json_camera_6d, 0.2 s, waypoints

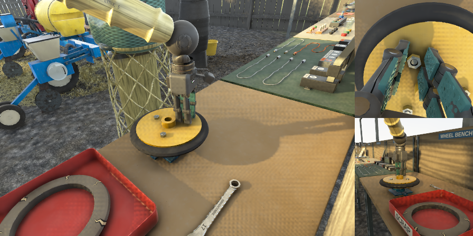R 26 -11 649, 7 83 55, -41 53 -75, 24. Base. Camera 462, -7 -83 -55
{"arm": {"position": [0.026, -0.011, 0.649], "rotation": [0.912, 0.174, -0.373, -0.406, 0.527, -0.746], "gripper": 0.024}, "base": [0.000, 0.000, 0.000]}

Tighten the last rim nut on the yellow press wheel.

{"arm": {"position": [0.026, -0.011, 0.649], "rotation": [0.910, 0.176, -0.376, -0.409, 0.527, -0.745], "gripper": 0.001}, "base": [0.000, 0.000, 0.000]}
